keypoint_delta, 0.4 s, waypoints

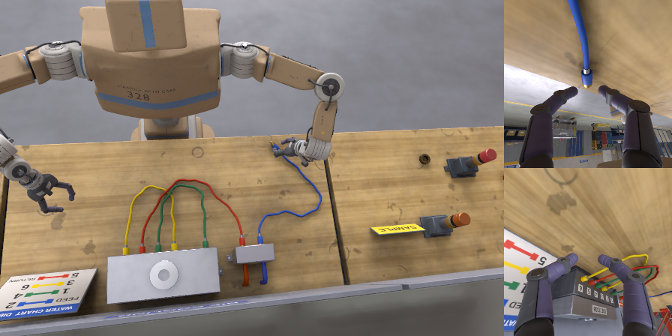R -453 1285 269, 33 91 -24, 58 0 81, 31, tips 0 -24 146, 0 23 146. L 313 1374 554, -34 86 37, -74 0 -68, 31, tips 0 24 146, 0 -24 146. Base. Camera 1426, 14 94 31, 99 -14 0

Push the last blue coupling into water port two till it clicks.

R500500500t500500500i500500500 L494531506501501499502501498t500500500i500500500 B500500500
